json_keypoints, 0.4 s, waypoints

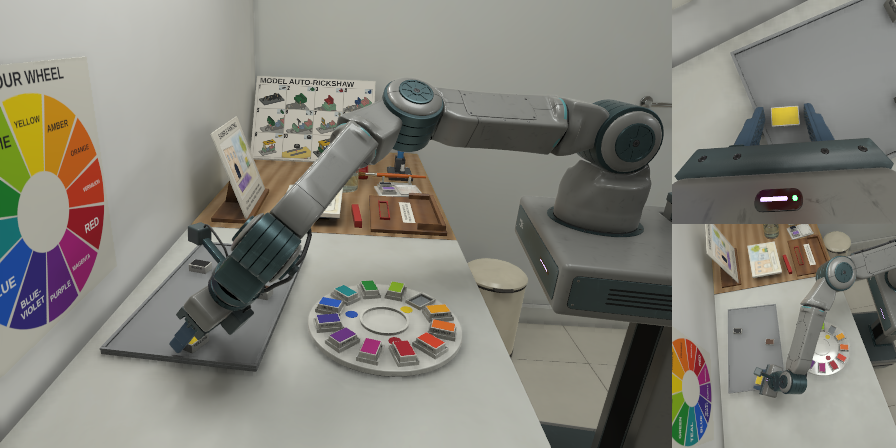R 713 346 31, 58 -21 -79, -32 -95 2, 51. Base. Camera 421 924 463, 13 -92 -37, -99 -16 4
{"arm": {"points": [643.0, 371.6, 125.3, 724.2, 380.3, 30.5, 701.4, 312.6, 31.7]}, "base": [0.0, 0.0, 0.000]}

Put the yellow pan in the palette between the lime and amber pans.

{"arm": {"points": [643.8, 370.7, 126.2, 722.2, 370.8, 31.5, 705.2, 320.2, 32.4]}, "base": [0.1, 0.0, 0.000]}
